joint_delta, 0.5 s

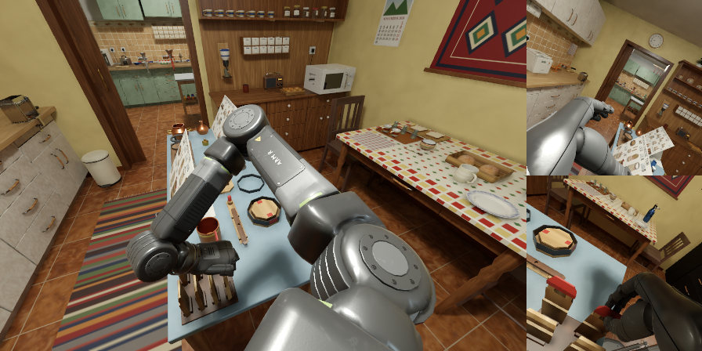R joints 100 32 -122 122 97 -101 -148, 294 -233 176, 9 -12 -99, -53 -84 6, 7, tips 15 35 125, 24 58 126, 7 57 126, -10 40 66, -21 39 60. L joints 50 13 -17 118 42 -70 75, 498 13 527, 22 -93 -28, -96 -14 -26, 96, tips 15 12 123, 21 -106 124, 4 -106 125, -13 -107 122, -28 -104 102. Torso joints 382. Base. Head -55 37. Camera 43 -71 688, 46 -65 -60, -81 -58 0

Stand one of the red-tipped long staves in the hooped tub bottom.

R493498497499491504499493t501514496i499492497m499493497r500500497l501500497 B500500500 E500500
